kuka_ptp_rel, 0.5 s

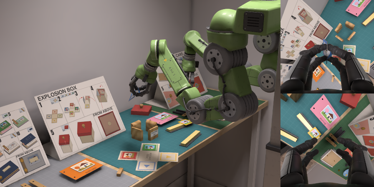R joints 9 -10 86 41 50 -137 85, 550 -281 204, 17 -6 -98, 71 -68 17, 51, tips 19 -33 146, 18 34 146, -18 34 146, -18 -34 147. L joints -12 -23 79 78 43 -125 86, 551 106 274, 55 -10 -83, -73 -54 -42, 0, tips 19 5 146, 18 -7 146, -18 -7 145, -18 5 146. Torso joints 728. Base. Camera -547 1414 833, 60 -73 -32, -77 -63 -1

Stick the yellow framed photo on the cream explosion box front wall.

R: PTP_REL {A1 -1.82, A2 16.42, A3 -19.87, A4 -14.74, A5 3.65, A6 -2.26, A7 -22.20}
R: GRIP(51.9)
L: PTP_REL {A1 11.51, A2 -2.48, A3 6.99, A4 2.80, A5 -4.77, A6 4.60, A7 21.88}
